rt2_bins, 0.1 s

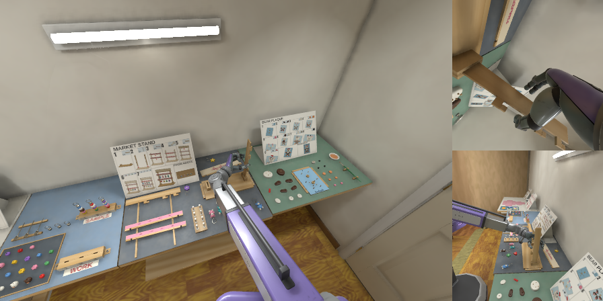R 768 83 162, 34 -94 -3, 94 34 0, 58, tips 15 10 122, 24 83 123, 6 83 123, -8 31 75, -18 32 68. Base. Camera 64 174 877, 74 2 -67, 2 -100 0

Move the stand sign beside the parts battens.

0 127 130 128 128 128 128 100 128 128 128 128 128 128 128 128 128 128 128 128 128 128 128 128 128 128
